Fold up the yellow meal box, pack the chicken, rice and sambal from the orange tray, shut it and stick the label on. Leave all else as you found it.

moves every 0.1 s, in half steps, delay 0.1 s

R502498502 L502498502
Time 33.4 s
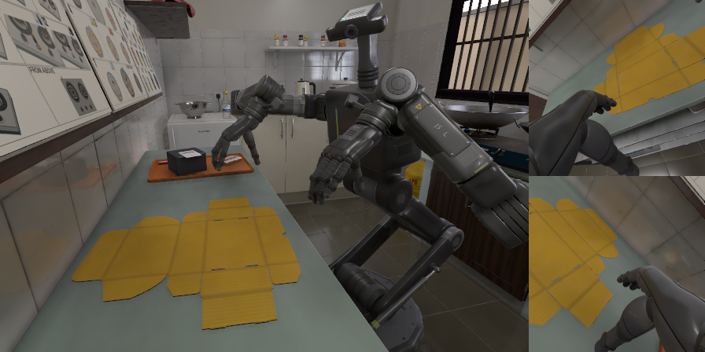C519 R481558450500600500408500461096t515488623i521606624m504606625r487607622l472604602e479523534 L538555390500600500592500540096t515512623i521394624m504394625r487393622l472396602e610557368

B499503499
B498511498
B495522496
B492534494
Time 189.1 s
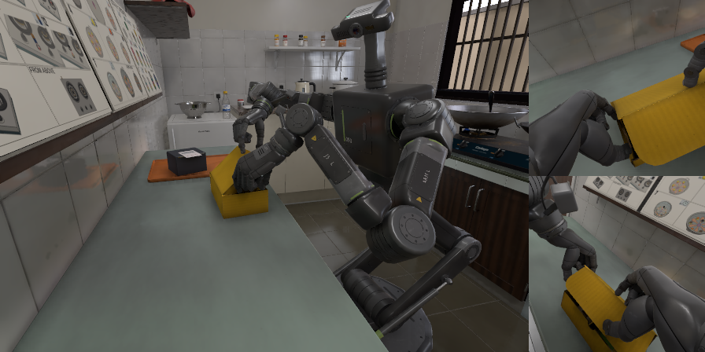C519 R489550459500592461432471433028t515517625i515577625m507544574r490540566l479539560e494516572 L491566426487593535595501532028t516483625i515423625m506457574r490459566l479461560e565572375

L499510504t499500500i500500501
Ri500499500 L501510504500500500500t498500500
Rt501500500
R502500500497500504500i500499499 Lt498500499i500499500
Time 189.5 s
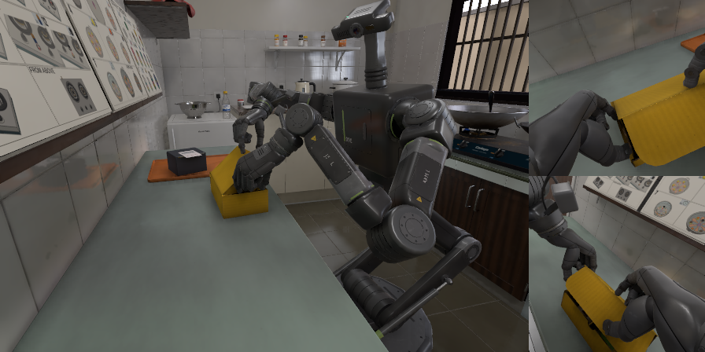C519 R489550459500592461432471433028t515517625i515577625m507544574r490540566l479539560e494516572 L491566426487593536595500532028t516483625i515424626m506457574r490459566l479461560e565572375

R500506502489496512500
R499514504481494521500
R497518505477492524500 Lt498499500i500498500
R497516505477492524500t499500500i500500501
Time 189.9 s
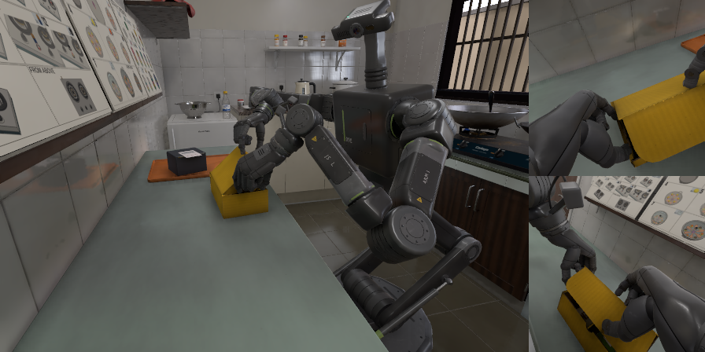C519 R489552459492588453437459434028t516517625i515576625m507544574r490540566l479539560e494521575 L491566426487593536595501532029t516484624i515424625m506457574r490459566l479461560e565572375

R493516503t499500499
R490516498497500504500e502512502
R483516494505502497500t498499499e496494491 L500510502
R485514493507504493500 Lt498500501
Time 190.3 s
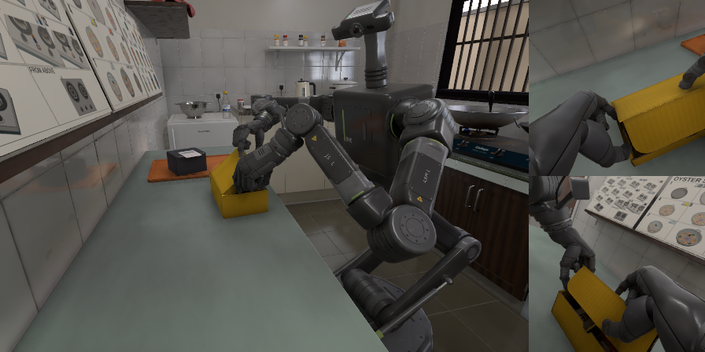C519 R487555458486583446443449436029t516517624i515577626m507544574r490540566l479539560e496528579 L491566426487593536595501532028t515483624i515423625m506457574r490459566l479461560e565572375

R489520496506502493500
R491522496505502495500t498501500i500499500r500500501
R494524499505502495500
R502520500508502491500t498502501m499500502
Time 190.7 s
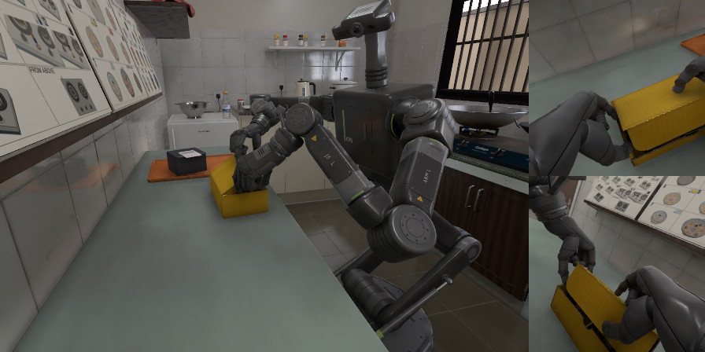C519 R485559458489586450439455435030t515515624i515577626m507544574r490540566l479539560e495528576 L491566426488593536595500532028t515483625i515423625m506457574r490459566l479461560e565572375

R507512504510502482500t498502501 Lt497500500
R509504504513502474500 L502508502t497503500i501496501
R508500502516502471500t499503500i500499500m500500499 L500494498
R508500502517502469500t501501500e495456483 L502478490t497504500
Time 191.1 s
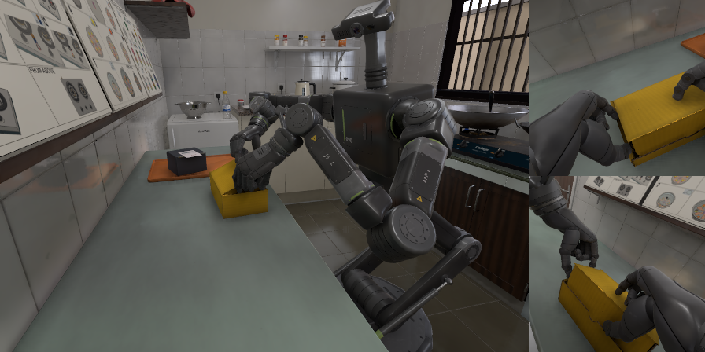C519 R486562458501590457433469433029t513517625i515578626m506544575r490540566l479539560e494525575 L491566426488593536595500532029t514483625i515423626m506457574r490459566l479461560e565572375

R508504502519502469500 L502462478t500502500i500496500
R508506500522502472500 L504452468t502500500i500500499
R506512499524500474500t501499500i500497500 L505454466i499501499
R504512499521500476500i500497499 L504458468
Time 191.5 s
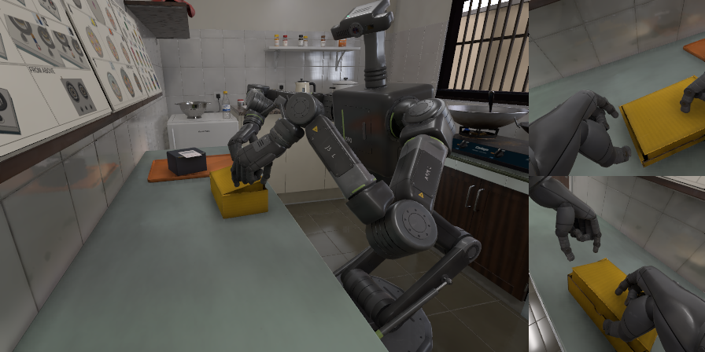C519 R488563459520593470428493431029t514517625i515579626m506544574r490540566l479539560e493518570 L491559421488593536595500532033t514486625i516419626m506457574r490459566l479461560e564568373

R502514498516500481500i500496499 L504476482
R502512500511500488500 L501488494
hold
Ri500499500
